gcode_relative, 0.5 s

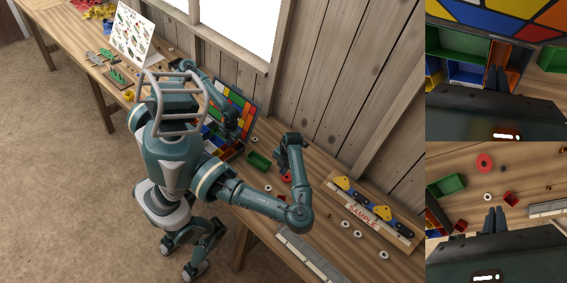R 349 -320 180, 0 -1 -100, 1 -100 1, 4. L 363 10 61, 0 0 -100, 0 -100 0, 3. Base. Camera -382 -656 1274, 44 46 -77, 73 -68 1

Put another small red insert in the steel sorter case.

T1 G91 G1 X0.0 Y0.0 Z0.0 A0.0 B0.0 C0.0 S7.0
T2 G91 G1 X-75.3 Y-65.6 Z42.5 A0.1 B0.0 C17.5 S6.4
